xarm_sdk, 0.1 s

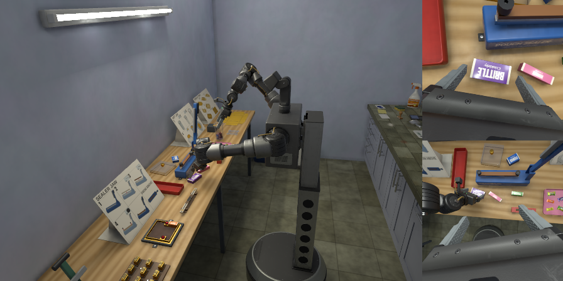R 489 -137 366, 46 13 -88, 28 -96 0, 110. L 621 26 62, 48 -16 -86, -31 -95 0, 108. Base. Camera -58 1616 1076, 30 -86 -41, -95 -30 -6
right.set_servo_cartesian([489.2, -137.0, 366.4, -180.0, -28.7, 16.1])
right.set_gripper_position(850)
left.set_servo_cartesian([620.7, 26.0, 62.0, 179.9, -30.4, -17.7])
left.set_gripper_position(836)
base.move(0.0, 0.0, 0.0)

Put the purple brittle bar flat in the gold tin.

right.set_servo_cartesian([489.2, -136.8, 366.4, -180.0, -28.7, 16.1])
left.set_servo_cartesian([628.0, 25.1, 43.8, 179.9, -30.5, -17.7])
